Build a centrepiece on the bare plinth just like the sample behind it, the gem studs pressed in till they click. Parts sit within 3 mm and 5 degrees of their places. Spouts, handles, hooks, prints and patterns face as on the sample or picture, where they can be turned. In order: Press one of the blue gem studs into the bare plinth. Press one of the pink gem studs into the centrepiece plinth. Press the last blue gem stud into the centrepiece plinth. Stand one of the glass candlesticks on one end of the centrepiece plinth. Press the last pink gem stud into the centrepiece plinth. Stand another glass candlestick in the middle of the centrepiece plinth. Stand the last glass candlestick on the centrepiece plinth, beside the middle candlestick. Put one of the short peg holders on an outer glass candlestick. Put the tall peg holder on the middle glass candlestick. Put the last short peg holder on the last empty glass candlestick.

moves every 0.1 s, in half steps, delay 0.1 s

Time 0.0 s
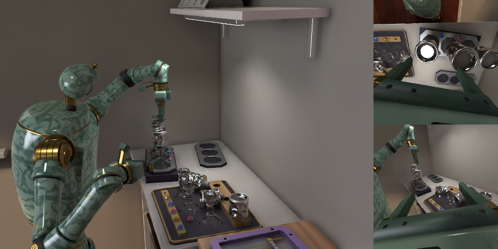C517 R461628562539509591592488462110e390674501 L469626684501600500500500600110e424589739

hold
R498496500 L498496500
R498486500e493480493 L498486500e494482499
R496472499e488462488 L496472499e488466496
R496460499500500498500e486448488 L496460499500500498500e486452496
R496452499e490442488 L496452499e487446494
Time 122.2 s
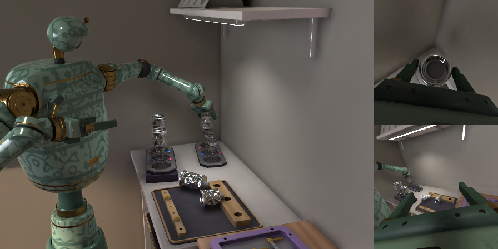C517 R439582525575509566566489426110e338617497 L526651767534579552584500445083e441578741

L499458497
L497436490496498499500
L493428478495494496500
L487444447489486490500
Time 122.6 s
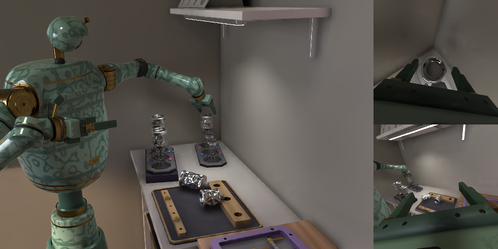C517 R439582525575509566566489426110e338617497 L525640765534579551585498447083e437577743

L481470415484480486500
L476492398481476483500
L474502393479474482500e492502506
L472506393479474482500e497506501
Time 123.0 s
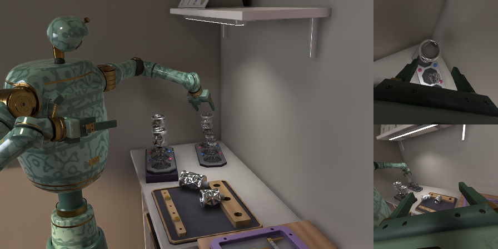C517 R439582525575509566566489426110e338617497 L521636746536581546590481462083e434576744

L471506394479476482500
L474506393479476482500
L475506391477474481500
L475506391477474481500
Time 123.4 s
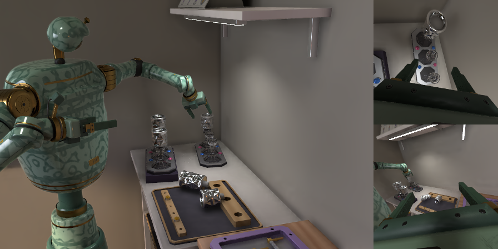C517 R439582525575509566566489426110e338617497 L515637724540582540592464482083e436576743

L473506391477474481500
L472506393479474482500
L474506393479476482500
L476506394479476482500
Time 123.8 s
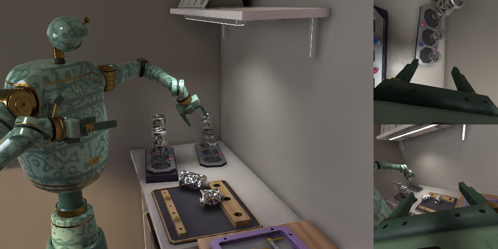C517 R439582525575509566566489426110e338617497 L510638702545582535587451505083e444577739

L475506396479474480500
L473508395479474480500
L473512395479476482500e574508446
L475516396477476481500
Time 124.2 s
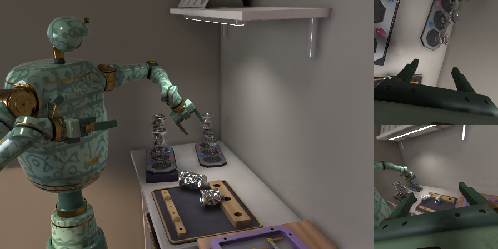C517 R439582525575509566566489426110e338617497 L504640680550580532577442527083e458579730

L477518396477474481500
L475526398479474482500
L476530398479476482500
L476536400479476482500
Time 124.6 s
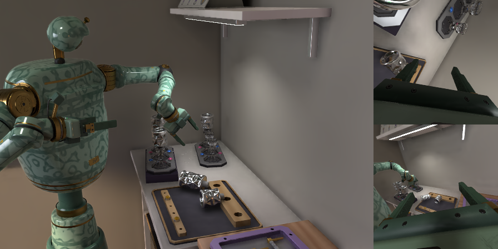C517 R439582525575509566566489426110e338617497 L500645658556578529561438549083e474583712

L476540405481476483500e554528388
L476550411483478483500e544532388
L479558421482482485500
L485568440485486488500
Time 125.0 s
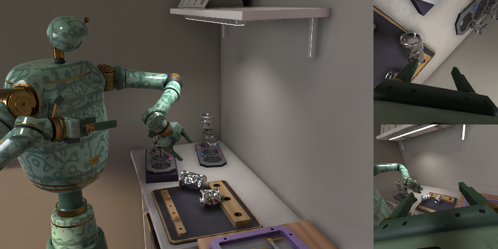C517 R439583525575509566566489426110e338617497 L495655640561574528545439565083e483591689

L489574460490490492500
L492572480495494496500
L494564492496498499500
L499550497
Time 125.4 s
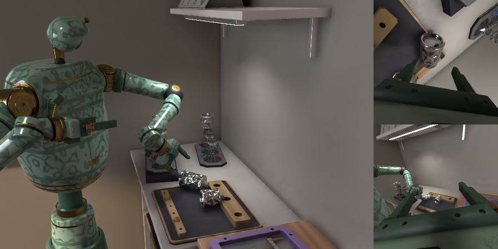C517 R439582525575509566566489426110e338617497 L494670634562573528539440570083e482601681

L500534500
L499516502
hold
hold
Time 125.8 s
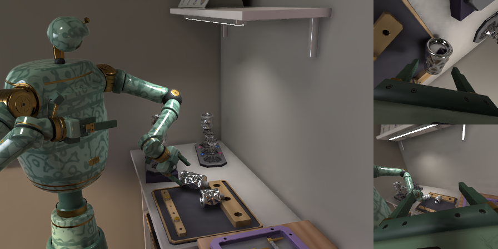C517 R439582525575509566566489426110e338617497 L494674634562573528539440570083e481603680

L500500500
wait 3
L506510508
L509522516501500498500
L512530519
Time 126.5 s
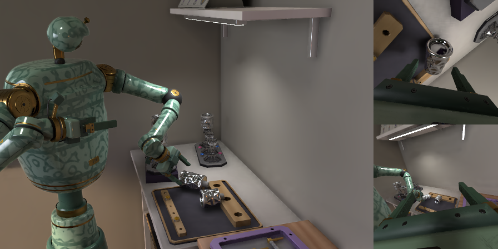C517 R439582525575509566566489426110e338617497 L495676634562573528539440570083e480604682

L512530519
L512528519
L509524518
L509522516
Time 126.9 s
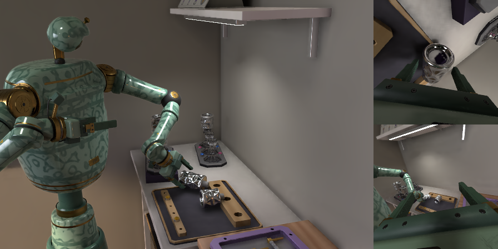C517 R439582525575509566566489426110e338617497 L497682638563573528539440570083e479606684

L507520515
L503512510
hold
L499502502
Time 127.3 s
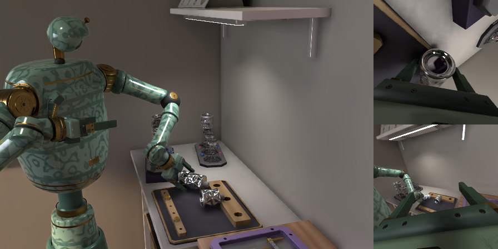C517 R438582525575509566566489426110e338617497 L498685641563573527539440570083e479607685

L499502502500502500460
L499502502500502500460
L499502502502500501460
hold
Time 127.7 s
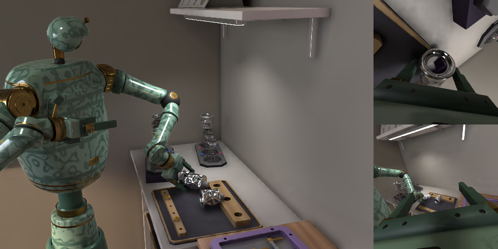C517 R439582525575509566566489426110e338617497 L498685641563573527539440570083e478607685

hold
hold
L500500500500500500460
L500500500500500500490
L500500500500500500490
L500500500500500500490
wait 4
L495484502e504488501
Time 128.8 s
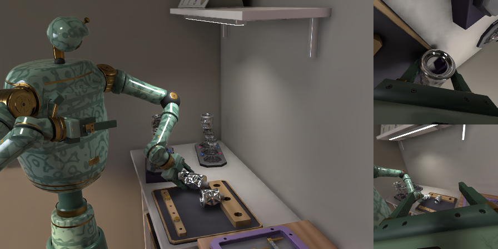C517 R439582525575509566566489426110e338617497 L498685641563573527539440570071e478607685

L492464506e507478509
L494436504
L495418502
L497402503
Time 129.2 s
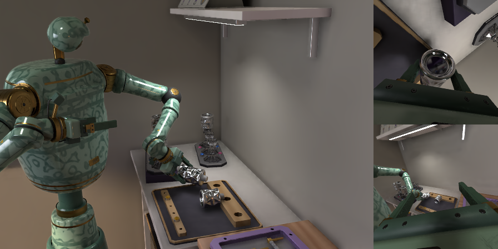C517 R439582525575509566566489426110e338617497 L497674641562573527540440570071e480601688

L502398507504502499500
L508406524514508503500
L514422543523516508500
L519436555526520511500
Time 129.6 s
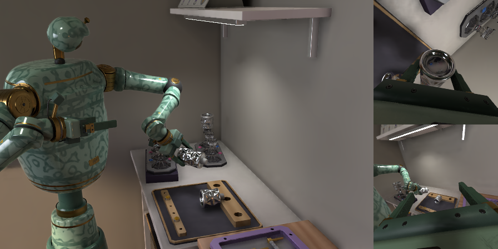C517 R439582525575509566566489426110e338617497 L498656646562573529546436562071e481591696

L522446559528522512500
L522456559528522510500
L521460556528522510500e478470550
L521464556528522510500e476470549
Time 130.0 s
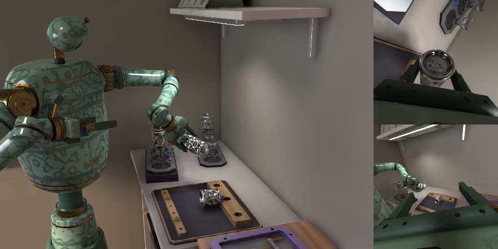C517 R439582525575509566566489426110e338617497 L502646658561572534560431540071e476584708

L520468558530522511500
L520472558528522510500
L520474558528522510500
L520474558528522510500
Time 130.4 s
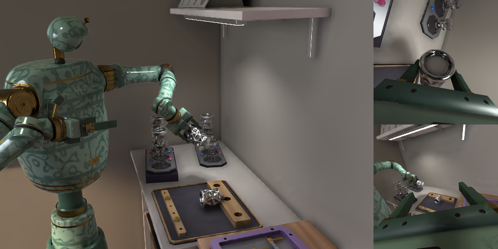C517 R439582525575509566566489426110e338617497 L506640670561569539570430515071e470580718

L521476556528522510500
L519480555528522512500
L519482555530522513500
L520482558530522511500
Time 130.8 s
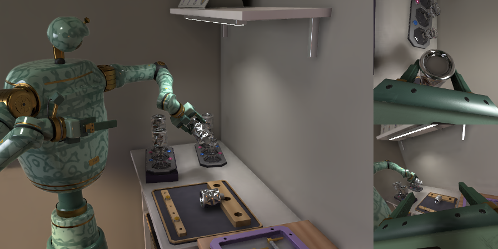C517 R439582525575509566566489426110e338617497 L511636682561566543576436489071e463579726

L520484558528522510500
L520486558528522510500
L521486556528522512500
L519488555528522512500
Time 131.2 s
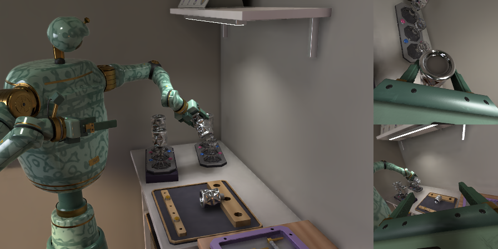C517 R439582525575509566566489426110e338617497 L515633694563562546578447465071e455578733

L519488555528522510500
L521488556530522511500
L521486556528522512500
L521486556528522512500
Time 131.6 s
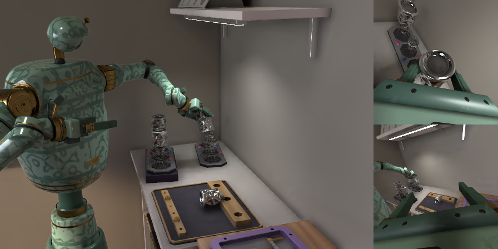C517 R439582525575509566566489426110e338617497 L519631704565558549575461446071e449578736

L519486555528524510500
L519488555530524511500
L519488555530522513500
L521492554528522512500
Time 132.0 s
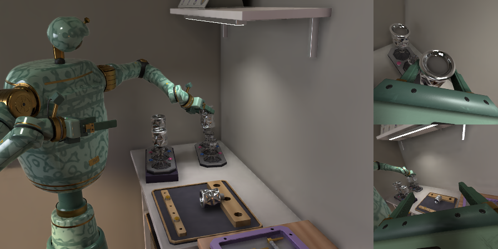C517 R439582525575509566566489426110e338617497 L524629717569554549566483427071e440577741

L520498552526522511500
Re502500501 L513518541521518507500e485506507
L509534529515512505500
L504538514
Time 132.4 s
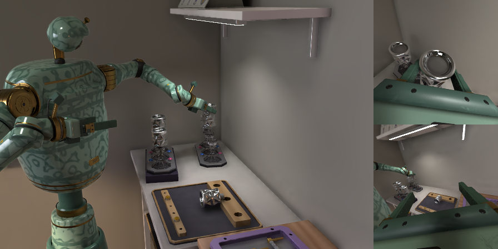C517 R439582525575509566566488426110e338617497 L527632726572550548557499418071e436578743

L501530504
L499514497500500500500
hold
hold
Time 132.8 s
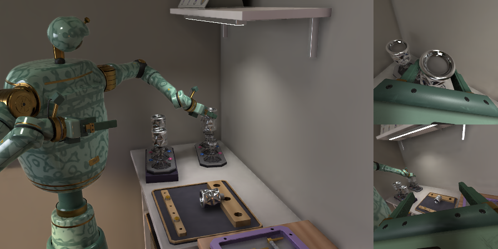C517 R439582525575509566566489426110e338617497 L528636726572550548556500417071e438578742

hold
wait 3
L498500516
L500500536
L500500553
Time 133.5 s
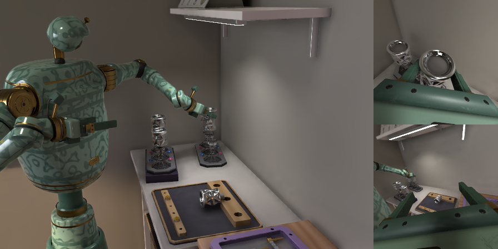C517 R439582525575509566566489426110e338617497 L528637730571550549556500417071e436578743

L500502559
L501510551
L499520538
L500526519
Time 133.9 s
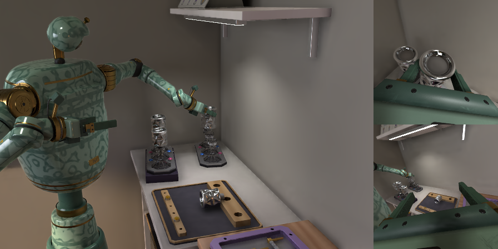C517 R439582525575509566566489426110e338617497 L528638739572550548556500417071e433577744

L500526506
L498524499
L498522499
L499516497
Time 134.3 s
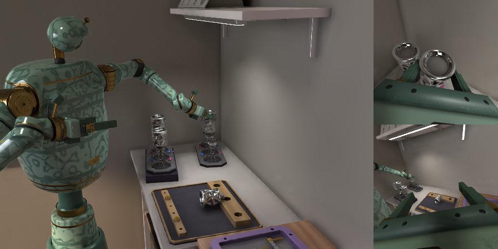C517 R439582525575509566566489426110e338617497 L528645741572550548556500417071e435577743

L498514499
L498508499
hold
hold
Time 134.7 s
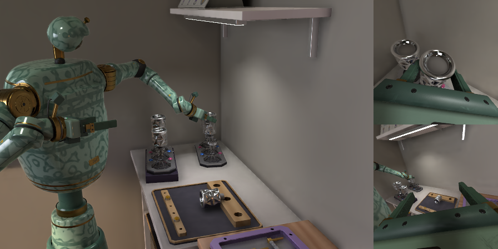C517 R439582525575509566566489426110e338617497 L528646741572550549556500417071e436578743

hold
L500500500500500500512
hold
hold
hold
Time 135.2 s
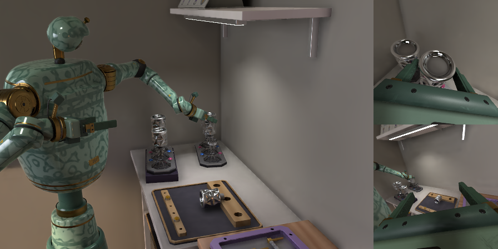C517 R439582525575509566566489426110e338617497 L528647741572550549556500417083e436578743

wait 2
L500480500
L500456500
L498436499e466498513
L499428496498498499500e466502511
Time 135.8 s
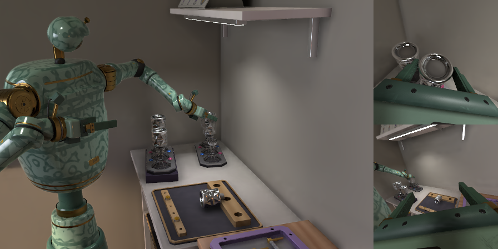C517 R439582525575509566566489426110e338618497 L528641741572550549556500417083e432577744

L500426481491492497500
L500432464483486494500
L498460446478480490500
L499486438474476489500
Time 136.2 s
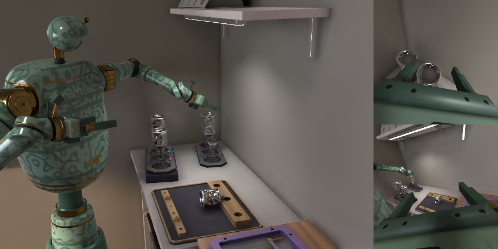C517 R439582525575509566566489426110e338617497 L528627736570552549562491422083e431577745

L500504434472474488500
L498510434472474488500
L496512433472476488500
L496512433472476488500
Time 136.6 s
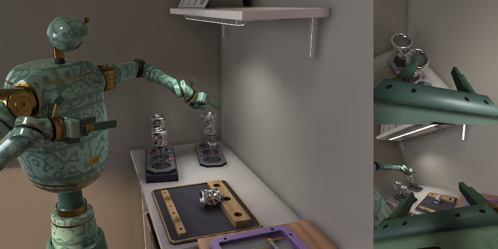C517 R439582525575509566566489426110e338617497 L527627722565556551573471438083e441578741

L496514433472474490500
L495516435472474490500
L495516435472474488500
L496516433472474488500
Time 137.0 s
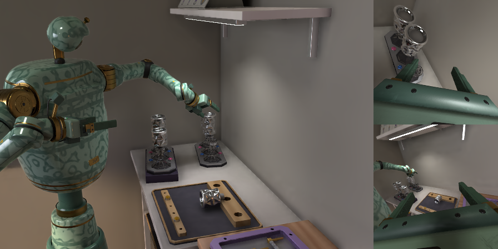C517 R439582525575509566566489426110e338617497 L526630708561561550579455459083e451578735

L494516432472476488500
L494516432470476487500
L494518432470474489500e545496463
L494520434472474490500
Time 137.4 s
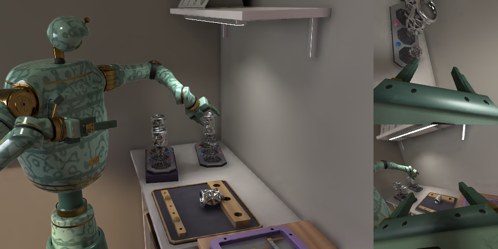C517 R439582525575509566566489426110e338617497 L525634694558566548580442484083e461578728

L495520435472474488500
L494522432472476488500
L494522432472476488500
L492524432470474487500
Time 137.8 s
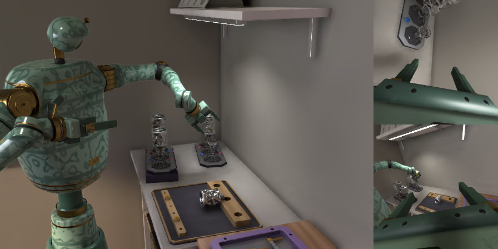C517 R439582525575509566566489426110e338617497 L524638680555571544575435510083e469579719

L492524432470474487500
L492522432470476489500
L494522432472476490500
L492524432472476488500
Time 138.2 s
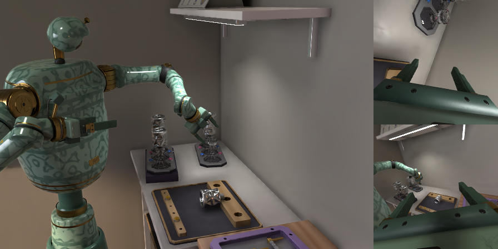C517 R439582525575509566566489426110e338617497 L523643666554575539565434537083e476581710

L492524432472476488500e526508452
L494522432470476487500
L494520432470474487500
L494522432472474488500
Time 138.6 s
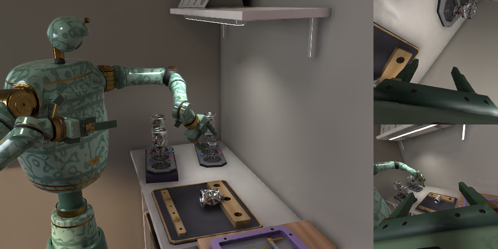C517 R439582525575509566566489426110e338618497 L522648653554577534553438558083e479582702

L494524432472476488500
L494522432470476487500
L492522432470476489500
L492522432472476490500
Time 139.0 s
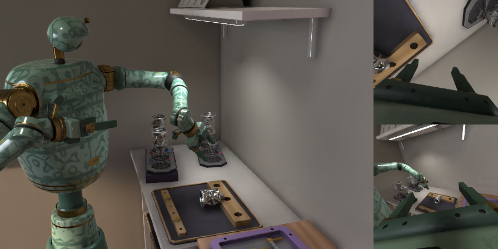C517 R439582525575509566566489426110e338618497 L521653639555579528535448578083e483586692

L494522432472476488500
L494522432472476488500
L494522432470476487500
L494522432470476487500
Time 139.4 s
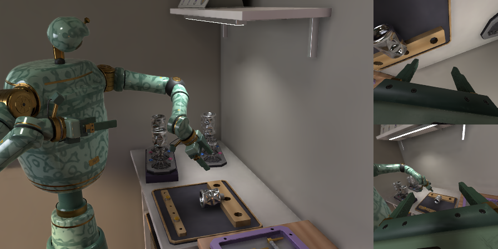C517 R439582525575509566566489426110e338618497 L520657625557579522516463592083e484591681

L494522432470476487500e498522446
L494520432472476488500
L494520432472476488500
L495524435472476488500
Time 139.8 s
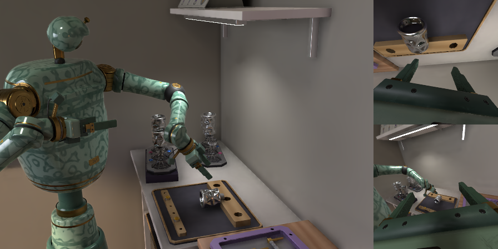C517 R439582525575509566566489426110e338617497 L519663609561578516494485599083e483598667

L496536446478482490500
L496544463484488492500
L498542482491494497500
L499534496496498499500
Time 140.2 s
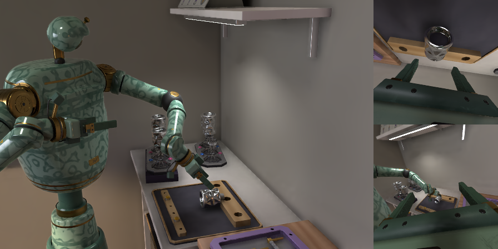C517 R439582525575509566566489426110e338617497 L518671598564576512481500598083e480604659

L500518500
hold
hold
hold
hold
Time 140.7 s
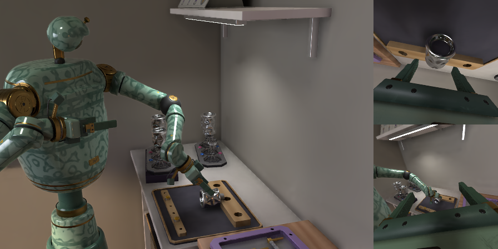C517 R439582525575509566566489426110e338617497 L518674598564576512481500598083e480606659

L499512502
L497526501499502497500
L497534501e494512494
L499534502e494510492
L499532502
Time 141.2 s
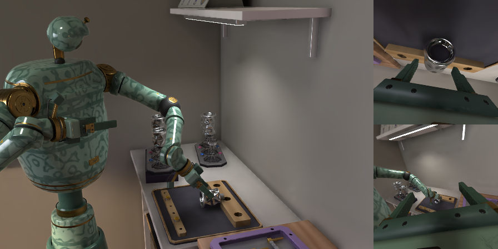C517 R439582525575509566566489426110e338617497 L518679598565575511482501598083e479608658

L497530501
L498526499
L500522500
L499514502
